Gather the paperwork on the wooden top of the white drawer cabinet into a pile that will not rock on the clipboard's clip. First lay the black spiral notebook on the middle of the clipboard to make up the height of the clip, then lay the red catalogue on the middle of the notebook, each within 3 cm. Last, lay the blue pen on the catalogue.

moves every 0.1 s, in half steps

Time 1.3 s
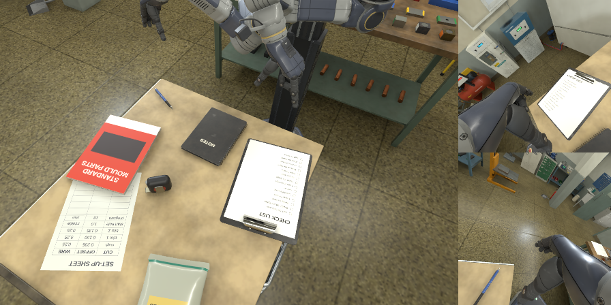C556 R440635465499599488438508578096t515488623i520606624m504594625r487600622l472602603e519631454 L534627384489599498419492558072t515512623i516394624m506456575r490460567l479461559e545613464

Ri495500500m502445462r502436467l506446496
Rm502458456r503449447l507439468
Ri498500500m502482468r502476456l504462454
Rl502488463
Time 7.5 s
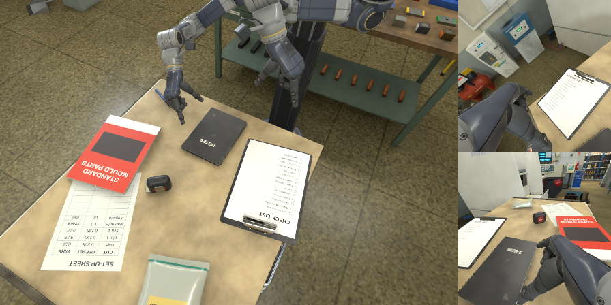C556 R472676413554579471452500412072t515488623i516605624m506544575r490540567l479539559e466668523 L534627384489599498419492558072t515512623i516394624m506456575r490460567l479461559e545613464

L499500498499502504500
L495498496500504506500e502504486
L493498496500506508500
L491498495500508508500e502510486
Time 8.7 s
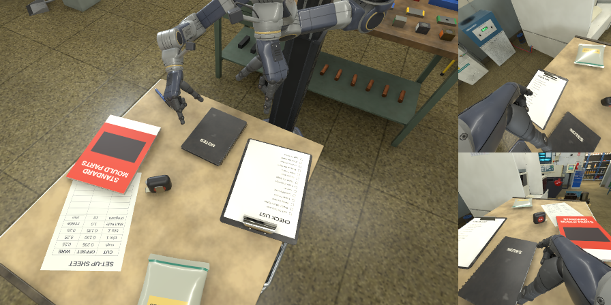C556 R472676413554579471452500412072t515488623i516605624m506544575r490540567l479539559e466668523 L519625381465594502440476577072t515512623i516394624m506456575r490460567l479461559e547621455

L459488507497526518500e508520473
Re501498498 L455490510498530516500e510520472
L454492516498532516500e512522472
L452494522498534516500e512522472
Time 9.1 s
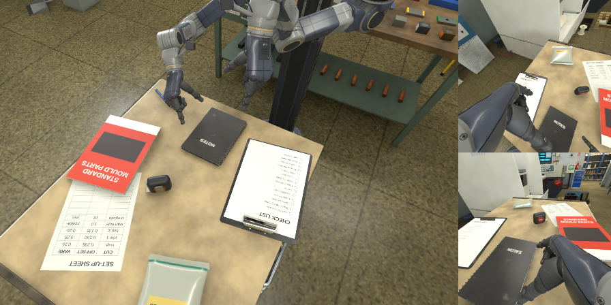C556 R472676413554579471452500412072t515488623i516605624m506544575r490540567l479539559e466668523 L506622384454588510465472589072t515512623i516394624m506456575r490460567l479461559e549625450

L450496529498536514500e514524473
L450498536499538512500e517524470
L452504543499542510500e517524470
L457508548502544509500e520522468
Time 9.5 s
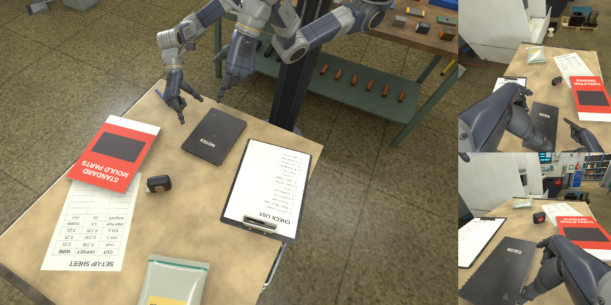C556 R472676413554579471452500412072t515488623i516605624m506544575r490540567l479539559e466668523 L494623393453585523496471596072t515512623i516394624m506456575r490460567l479461559e552631444

L460514551502544509500e521526469
L466516545497542510500e526530466
L476512518484542518500e539546457
L493494473465534534500e557562448
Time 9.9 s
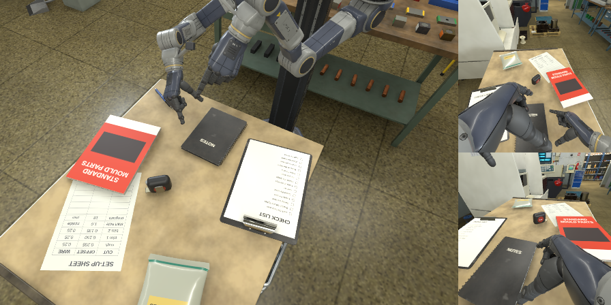C556 R472676413554579471452500412072t515488623i516605624m506544575r490540567l479539559e466668523 L487625399453583531528481594072t515512623i516394624m506456575r490460567l479461559e558638436

L516474442450522544500e569572447
L537466436444514542500e583572449
L546484447450512529500e593564450
L548514464464510517500e596554457
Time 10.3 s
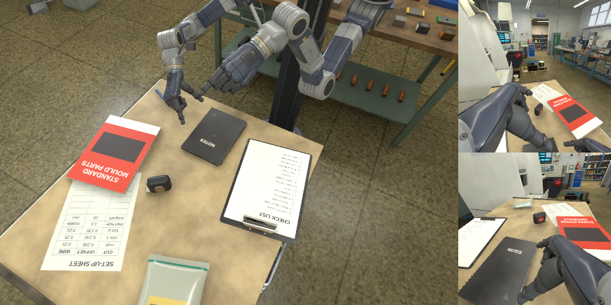C556 R472676413554579471452500412072t515488623i516605624m506544575r490540567l479539559e466668523 L493622386435576507539525589072t515512623i516394624m506456575r490460567l479461559e576653424

L544542477477508506500e595546465
L539556486487508501500e591536472
L538562492492510498500e589530480
L537564500496512499500e584528489
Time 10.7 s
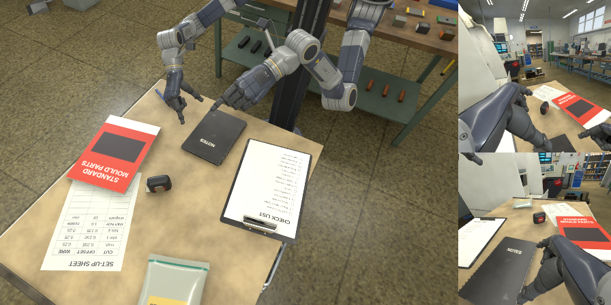C556 R472676413554579471452500412072t515488623i516605624m506544575r490540567l479539559e466668523 L501634383435576504545534583072t515512623i516394624m506456575r490460567l479461559e596661418

L538570507502510499500e578526495
L535576510509508496500e571522499
L532582511514506494500e562518503
L530586513519502491500e552516507
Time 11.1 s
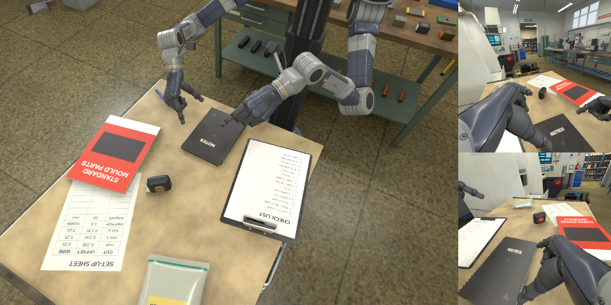C556 R472676413554579471452500412072t515488623i516605624m506544575r490540567l479539559e466668523 L507650385438577512550528582072t515512623i516394624m506456575r490460567l479461559e612667418

L528586510522500490500e542512506
L526580510522498490500e536510506
L525570507522496490500e527506506
L521558506519496491500e521504506
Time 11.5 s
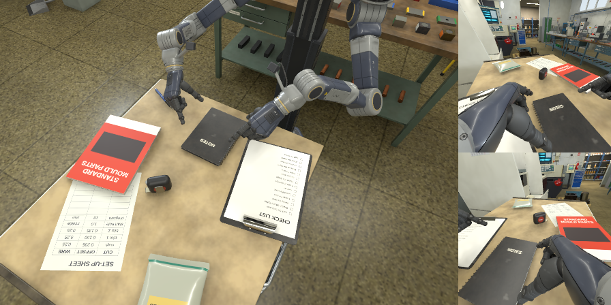C556 R472676413554579471452500412072t515488623i516605624m506544575r490540567l479539559e466668523 L514669387444579525549508587072t515512623i516394624m506456575r490460567l479461559e621670420

L517548507514498494500e515504504
L512534508510498495500e512502501
L511520505505498495500e506500500
L505506504502500499500
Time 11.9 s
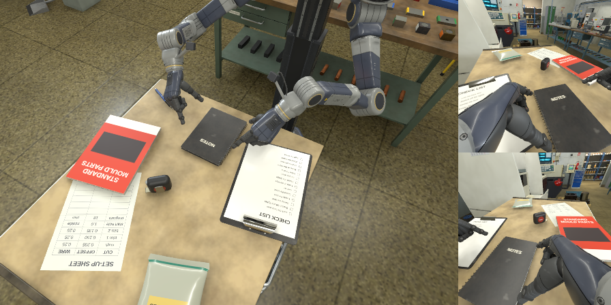C556 R472676413554579471452500412072t515488623i516605624m506544575r490540567l479539559e466668523 L516676389446579530548500588072t515512623i516394624m506456575r490460567l479461559e624671421

hold
L502498501
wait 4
L503498503
hold
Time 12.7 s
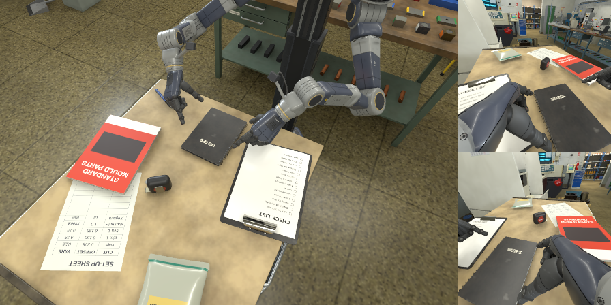C556 R472676413554579471452500412072t515488623i516605624m506544575r490540567l479539559e466668523 L516676389446579530549500587072t515512623i516394624m506456575r490460567l479461559e624671421

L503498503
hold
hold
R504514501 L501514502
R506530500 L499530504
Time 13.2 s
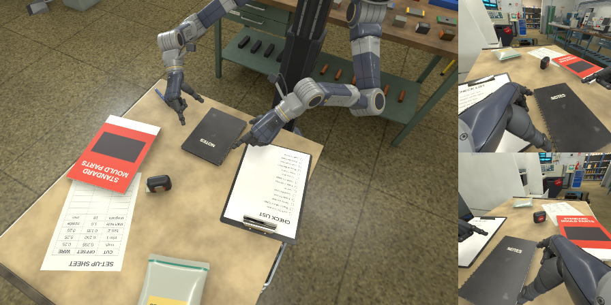C556 R472678413554579471452500412072t515488623i516605624m506544575r490540567l479539559e466668523 L516678389446579530549500587072t515512623i516394624m506456575r490460567l479461559e624671422

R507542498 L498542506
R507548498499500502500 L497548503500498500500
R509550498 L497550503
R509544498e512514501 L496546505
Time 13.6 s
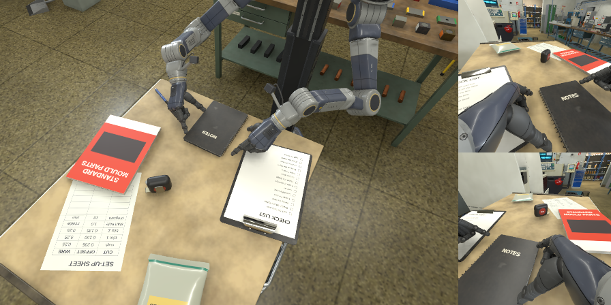C556 R473688412554579471452500412073t516486623i516605624m506544575r490540567l479539559e470674524 L515689390446579530548500588072t515512623i516394624m506456575r490460567l479461559e624676426

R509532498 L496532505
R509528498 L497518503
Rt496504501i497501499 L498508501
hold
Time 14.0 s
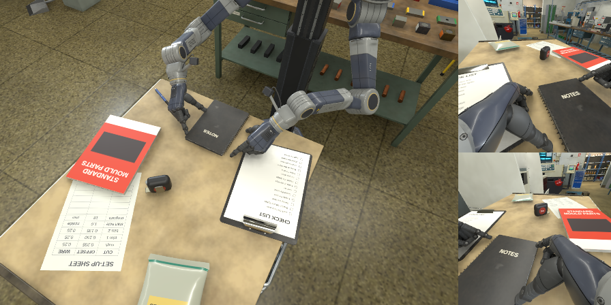C556 R473689412554578470453499412075t519485622i518605624m506544575r490540567l479539559e471674524 L514692391446579529548500588073t517513623i516394624m506456575r490460567l479461559e624678428

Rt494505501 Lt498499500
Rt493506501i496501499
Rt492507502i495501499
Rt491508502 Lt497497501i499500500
